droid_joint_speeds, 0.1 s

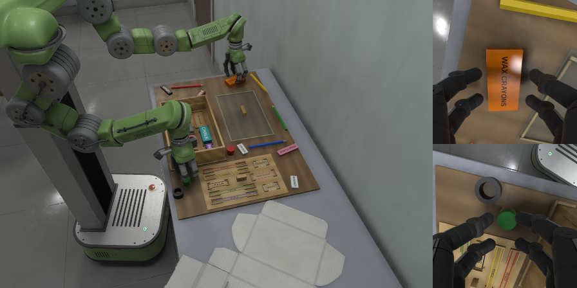R joints 2 -41 79 77 117 146 -3, 405 -227 75, 4 -8 -100, -50 86 -9, 24, tips 18 -20 147, 18 20 147, -18 20 147, -18 -20 146. L joints 21 18 51 31 142 122 -118, 588 365 46, 5 -7 -100, 56 -83 8, 55, tips 19 36 147, 18 -36 146, -18 -36 147, -18 36 146. Torso joints 682. Base. Camera 527 -892 964, -2 67 -74, 100 2 0

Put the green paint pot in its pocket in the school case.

[0.00, 0.00, 0.00, 0.00, 0.00, 0.00, 0.00, 0.80, 0.000, 0.000, 0.000, 0.000, 0.000, 0.000, 0.000, 0.000, 0.000, 0.000, 0.000, 0.000, 0.00, -0.03, -0.07, 0.03, 0.06, -0.10, 0.05, 0.56, 0.000, 0.000, 0.000, 0.000, 0.000, 0.000, 0.000, 0.000, 0.000, 0.000, 0.000, 0.000, 0.000, 0.000, 0.000, 0.00]
